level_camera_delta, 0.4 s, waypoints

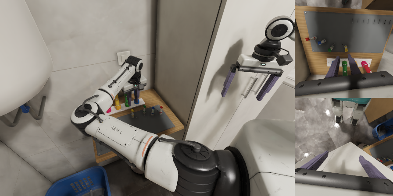R 396 361 452, 0 100 0, -98 0 21, 128. L -86 521 591, -10 98 15, -82 0 -57, 34. Base. Camera 631, 0 64 77, 100 0 0

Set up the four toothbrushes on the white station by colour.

R500500500500500500500 L493523482500494499500 B500500500
